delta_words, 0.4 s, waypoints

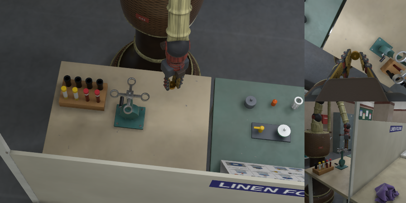R 143 1728 901, 0 100 -1, -86 0 -51, 28. Camera 1908, 4 90 43, 100 -4 0

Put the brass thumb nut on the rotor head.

R left 91 up 75 near 36 ccw 28 tipleft 1 close 11
